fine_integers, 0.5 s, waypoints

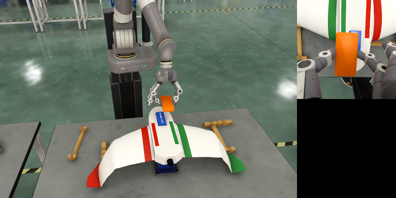R 432 155 278, 37 -5 -93, -14 -99 0, 50, tips 0 -38 176, 30 95 176, 0 35 178, -30 94 176. Base. Camera 1331 -143 981, -79 17 -59, 23 97 -2
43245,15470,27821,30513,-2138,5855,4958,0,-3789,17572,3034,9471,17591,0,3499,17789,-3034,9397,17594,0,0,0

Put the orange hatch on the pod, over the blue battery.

45577,11540,24184,30593,-1736,5908,3478,0,-1238,16799,3034,9556,17574,0,-305,16396,-3034,9405,17587,-6,0,7
